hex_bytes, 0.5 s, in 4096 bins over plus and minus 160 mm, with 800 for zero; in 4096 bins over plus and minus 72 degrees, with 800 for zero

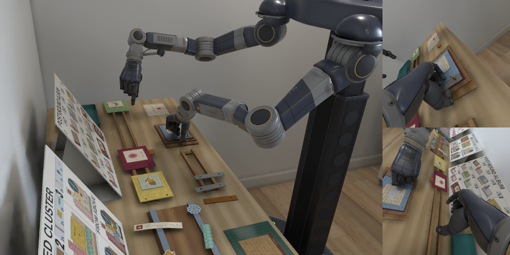R -201 498 1250, -5 100 -1, -1 -1 -100, 45, tips 15 5 124, 15 88 125, 6 44 74, -10 40 66, -21 39 59. L -21 626 1165, -10 99 -1, 32 3 -95, 15, tips 17 -26 107, 17 -68 108, 6 -44 74, -10 -41 64, -21 -39 59. Base. Camera 639, 2 44 90, 100 -4 0

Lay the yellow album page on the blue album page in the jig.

8879BA8567AB7B48B68648008008008008008008008008008008008008008008007FA92759A82D7CA7DDCC78008278008007D980180080080080180E808800800800800800800
